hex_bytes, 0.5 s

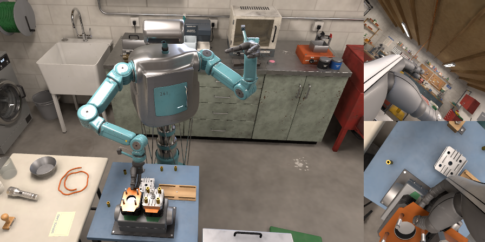R -228 1073 840, -14 54 -83, 9 84 53, 16, tips 16 32 124, 21 62 125, 4 64 126. L 222 463 1017, -80 -5 -60, -59 27 76, 96, tips 15 12 123, 21 -106 124, 4 -106 125. Base. Camera 2015, 0 62 78, 100 0 0

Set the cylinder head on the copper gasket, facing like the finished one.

8079136855EECCEBD155B7FE6A580380A9428027FF9457F6800800800800800800000800800800800800800800800800800800800
